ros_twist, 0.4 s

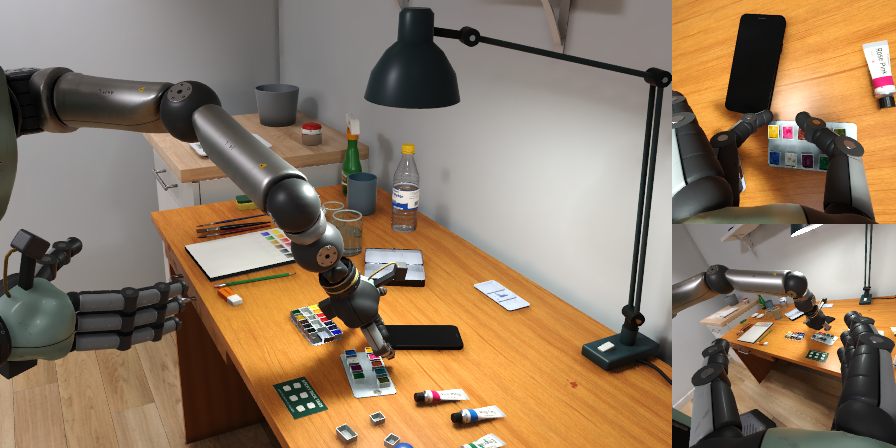R 568 -179 1058, 17 98 -7, 96 -18 -23, 126, tips 0 -75 145, 23 74 147, 0 74 147, -23 74 147. L 767 209 789, 36 39 -85, 45 -87 -21, 25, tips 0 23 145, 23 -102 130, 0 -20 146, -23 -102 130. Camera 983 -681 1375, -30 87 -38, 94 33 1

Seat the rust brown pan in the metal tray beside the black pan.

right_twist: {linear: {x: 0.000, y: 0.000, z: 0.000}, angular: {x: 0.00, y: 0.00, z: 0.00}}
right_gripper: {position: 0.126}
right_thumb: {thumb_x: 0.000, thumb_y: 0.000, thumb_z: 0.000}
right_index: {index_x: 0.000, index_y: 0.000, index_z: 0.000}
right_middle: {middle_x: 0.000, middle_y: 0.000, middle_z: 0.000}
right_ring: {ring_x: 0.000, ring_y: 0.000, ring_z: 0.000}
left_twist: {linear: {x: 0.001, y: -0.004, z: -0.025}, angular: {x: 0.00, y: 0.00, z: 0.00}}
left_gripper: {position: 0.025}
left_thumb: {thumb_x: 0.000, thumb_y: 0.000, thumb_z: 0.000}
left_index: {index_x: 0.000, index_y: 0.000, index_z: 0.000}
left_middle: {middle_x: 0.000, middle_y: 0.000, middle_z: 0.000}
left_ring: {ring_x: 0.000, ring_y: 0.000, ring_z: 0.000}
